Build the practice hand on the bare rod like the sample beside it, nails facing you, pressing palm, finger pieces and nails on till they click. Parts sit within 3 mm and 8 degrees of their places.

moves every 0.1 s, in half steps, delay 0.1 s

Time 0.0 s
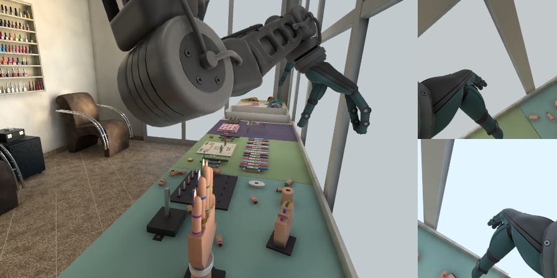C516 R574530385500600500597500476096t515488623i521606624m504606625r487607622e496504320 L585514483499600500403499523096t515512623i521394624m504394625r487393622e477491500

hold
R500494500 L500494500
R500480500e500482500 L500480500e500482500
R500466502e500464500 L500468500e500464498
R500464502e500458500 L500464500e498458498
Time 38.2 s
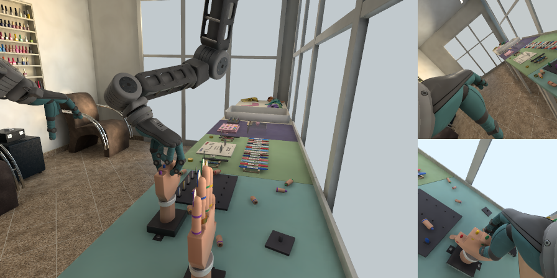C516 R478566398500600501597500476022t516526624i523564626m506564625r490543555e505497467 L396547430505594533485533407096t515512623i524395624m506394625r490460566e418488311

R500474500t500493500i500510499m500509500r500498506
R500464500t500496500i501506499m500506500r500497507
R500464500i500501500r500498506
R500472500t500501500r500499505
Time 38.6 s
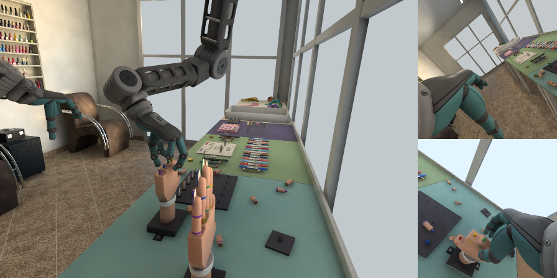C516 R478561398500600501597500477038t515520624i523574625m506573625r490541561e506496468 L396547430505594533485533407096t515512623i524395624m506394625r490460566e418488311

Rr500500503
hold
hold
hold
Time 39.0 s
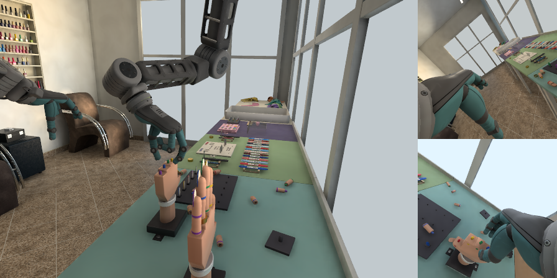C516 R478557398500600501597500476037t515520624i523573625m506573625r490540565e506496469 L396547430505594533485533407096t515512623i524395624m506394625r490460566e418488311

hold
Rt500497501i500505501m500496498
Rt500487502i498516502m499484488
Rt499476501i495526500m499471468r500500501
Rt500472498i493526497m500476459
Rt500479497i494517497m501488464
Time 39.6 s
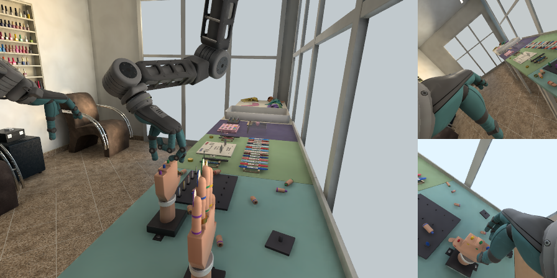C516 R478557398500600501597500476048t515508626i521588627m505556611r490540566e506496469 L396547430505594533485533407096t515512623i524395624m506394625r490460566e418488311

hold
hold
Rm500500498
R501500504t500505501i500495501m500500499
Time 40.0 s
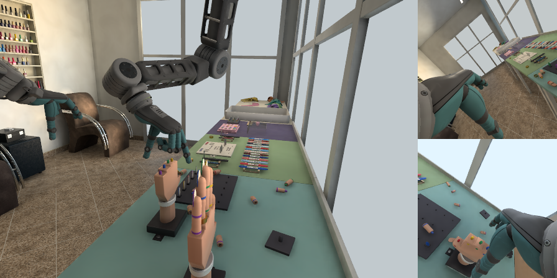C516 R478557398500600501597500477072t515488623i515605624m506544575r490540566e506496469 L396547430505594533485533407096t515512623i524395624m506394625r490460566e418488311

R506506517500504500500t500512501i500489501
R513512532500508500500t500514501i500487501
R521518551500512500500t500513500i500487500
R525522562500514500500t500513500i500487500
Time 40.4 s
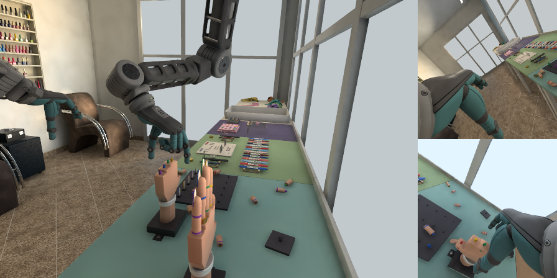C516 R480559402500600501596500474056t515498624i515595625m506544575r490540566e508495472 L396547430505594533485533407096t515512623i524395624m506394625r490460566e418488311

R530524574500516500500t500513500i500487500
R531526579500516500500t500514500i500487500
R533526581500516500500t500512500i500488500
R531528579498516500500t500510500i500494500
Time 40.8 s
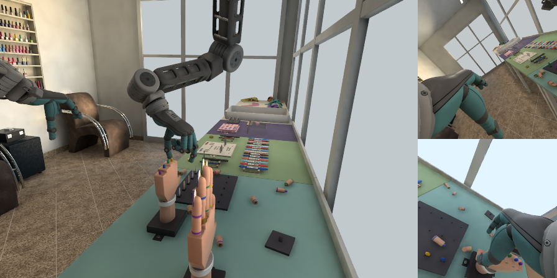C516 R486564417500600501593500463032t515514624i515579625m506544575r490540566e520490483 L396547430505594533485533407096t515512623i524395624m506394625r490460566e418488311

R531528579498516500500t500507500i500496500
R531528581500516500500t500502500i499497500
R533528581500516500500t500498500i499500500
R533528579500516500500t500503499i500495499m500500499r500500499
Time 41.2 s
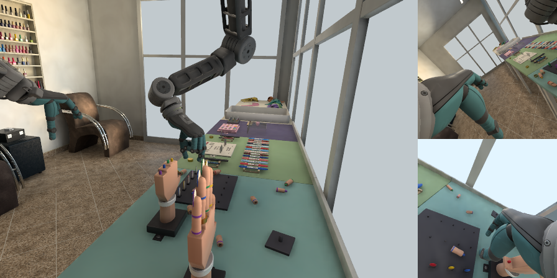C516 R493570435500600501587500451019t515524624i515571625m506543574r490540566e531482491 L396547430505594533485533407096t515512623i524395624m506394625r490460566e418488311

R531530579500516500500t500499500i500499500m500500499
R530532577500516500500t501505499i501495499
R532534577500518502500t501508499i501492499m500500497r500500497
R532536577500518502500t501512497i501488497m500500497
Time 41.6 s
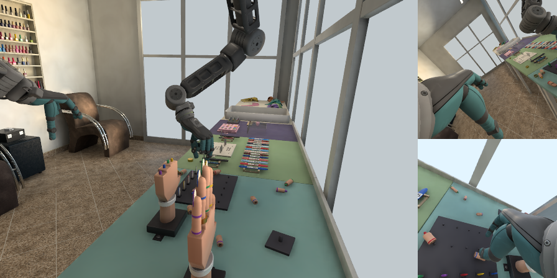C516 R499576452500600500581500441017t515524624i515569625m506543573r490540566e539475495 L396547430505594533485533407096t515512623i524395624m506394625r490460566e418488311

R530538575500518500500t499497501i499503501m500500501r500500501
R527540572500518500500t499494502
R525544562500518500500
R520544549500516500500m500500501
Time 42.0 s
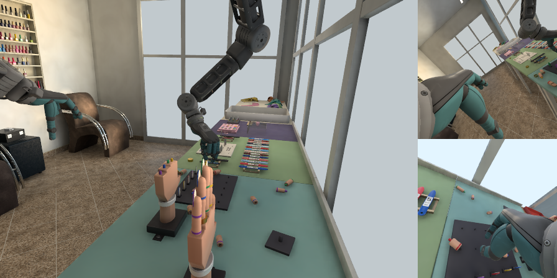C516 R506585469500600500572501430012t515527624i515566625m506543573r490540565e543471497 L396547430505594533485533407096t515512623i524395624m506394625r490460566e418488311

R510542527500512500500t500499500
R504536511500506500500
R502520502
hold
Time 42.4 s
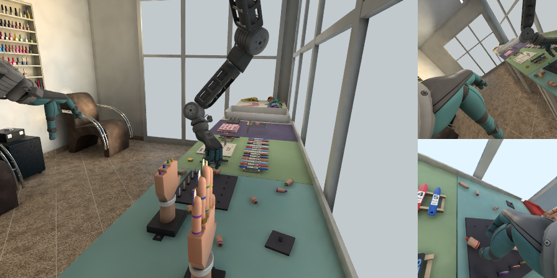C516 R509594476500600500565500424016t515525625i515569625m506543574r490540566e541474495 L396547430505594533485533407096t515512623i524395624m506394625r490460566e418488311

hold
R500500500
R500502502
R508514507500502502500
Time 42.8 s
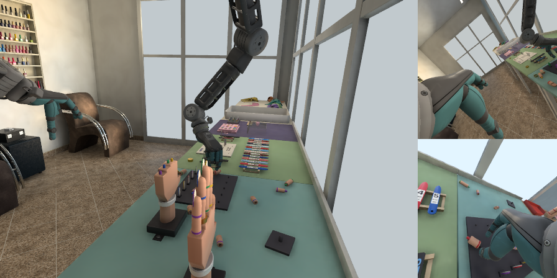C516 R509595476500600500565500424016t515524625i515569625m506543574r490540566e541475494 L396547430505594533485533407096t515512623i524395624m506394625r490460566e418488311

R512524510
R510530508
R503530505t500506500i500495500
R502520502
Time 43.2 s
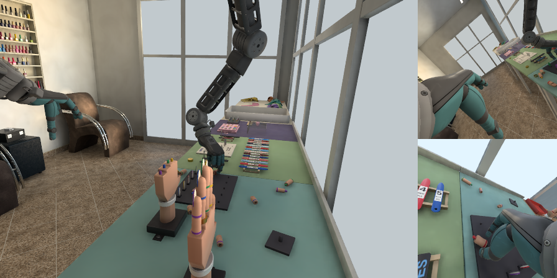C516 R511600478499600500564501424016t515525625i515569625m506543574r490540566e540477493 L396547430505594533485533407096t515512623i524395624m506394625r490460566e418488311

Rt500506500i500494500
R500502500t500505500i500494500
Rt500505500i501494500
Rt500501500i500498500
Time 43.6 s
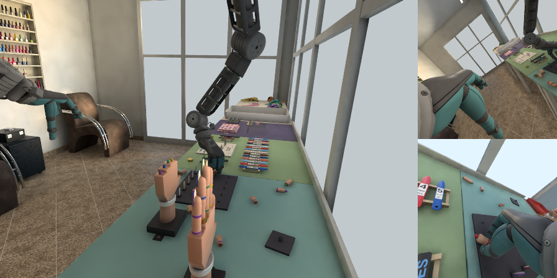C516 R511602478499600500565501424007t515531625i515563626m506543574r490540566e539478492 L396547430505594533485533407096t515512623i524395624m506394625r490460566e418488311

Rt501505498i501494498
Rt501510496i502489496m500500497r500500497
Rt501513496i502486495
Rm500500497r500500497
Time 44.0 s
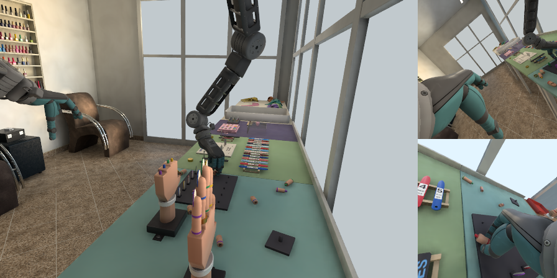C516 R511602478499600500565500424005t515533624i516562626m506543573r490540564e539478492 L396547430505594533485533407096t515512623i524395624m506394625r490460566e418488311

Ri502486496m500500497r500500497
Rm500500497
Rm500500497r500500497
R498498500500502500500 L500500500t500497501i500504501m500504500
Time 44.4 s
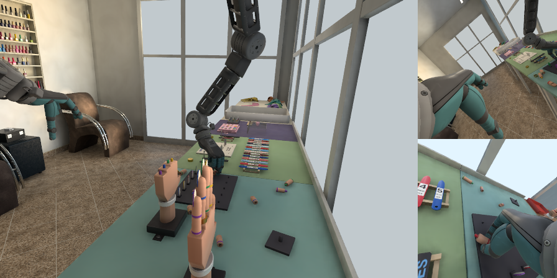C516 R511602478499600500565501424004t515533624i515562626m507544569r490540561e539478492 L396547430505594533485533407096t515512623i524395624m506394625r490460566e418488311

R495478497502508498500m500500497r500501497 L512500498501506504500t500488501i500515501m500512500
R492452489501518496500 L526500497500512508500m500512500
R475436470498534490500 L540500494500518512500t500487500i500511500m500512500
R452430447497550484500m500500497r500501498 L551498491501522516500t500489500i500511500m500512500
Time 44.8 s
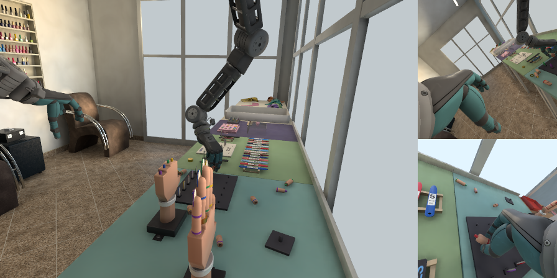C516 R510595476502600501556500417004t515533624i515561626m507544566r490541558e542476494 L400547429503595532478532408079t515501624i524409626m506405625r490460566e417487311

R434432430497558478500 L559500488502528520500t500487500i500512500m500512500
R431438424497562474500 L569500488503532522500t500486500i500511500m500512500
R430446427494560471500m500501499r500502499 L571500489501532522500t500488500i500512500m500512500e504492489
R430450429493560469500e481514496 L573498489501532522500t500490500i500512500m500512500e509494492
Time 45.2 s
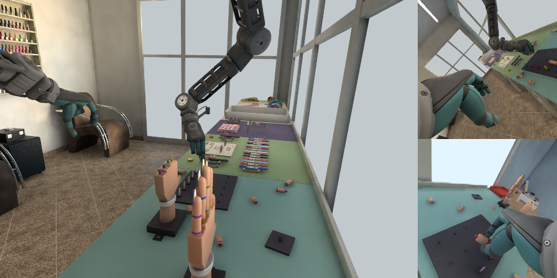C516 R496580461517598494515491401004t515533624i515561626m507544563r490542556e544474494 L413547427496594534454528416050t515486624i524422626m506420625r490460566e416485307

R433454432495558464500e479516496 L571500489503534524500t500491500i500506500m501512500e507496492
R436458436494556462500e478518492 L571500487503534524500t500492500i500505500m501505500
R438462437492554461500 L573500487501534522500t500497500m500504500
R443466440491554459500 L573500487501534522500t500497500
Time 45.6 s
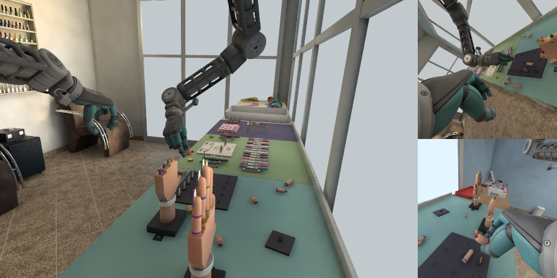C516 R483570446537590478470489405005t515533624i515561626m507545563r490544555e539477493 L428546425488592537430519431029t515475624i524431626m507432625r490460566e418484306

R443468444491552457500 L571500487501534524500t500494499i499505499m500505499
R446470446489550457500 L571500487501534524500t500498500i500501500m500501500
R451472449489546455500 L571500487503532522500
R456474454489544455500 L573500487503532522500e526504505
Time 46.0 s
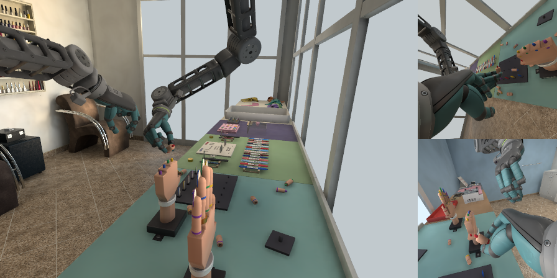C516 R471563433551573454434499425005t515533624i515561626m507545563r490544555e535482489 L444546422481589542412504452022t515472624i523435625m506435625r490460566e421484306

R464480465490536463500 L571500487501532522500i500499500e530506508
R479486476492526473500 L569502488501532522500e527506511
R487492488495514485500 L561502489500530520500
R495496495 L555500489501526516500
